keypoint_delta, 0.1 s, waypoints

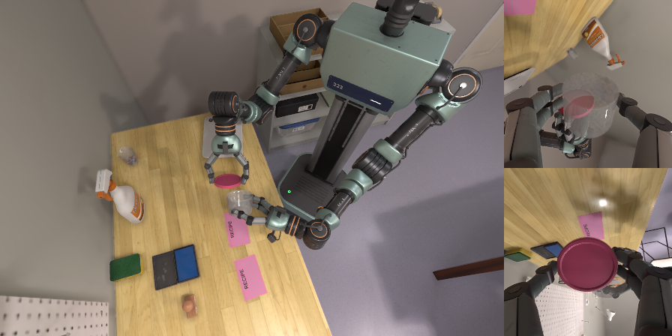R -70 718 368, 2 80 -61, 100 0 3, 81, tips 0 -51 145, 12 46 147, -12 47 146. L -25 739 284, -92 4 39, -32 -65 -69, 69, tips 0 46 145, 12 -39 146, -12 -41 146. Camera 907, 1 87 49, 100 -1 0

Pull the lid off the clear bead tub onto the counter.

R441558521512523539483525538t500538493i500468495m500468495 L500500500504509511494491489t500462491i500530493m500531494
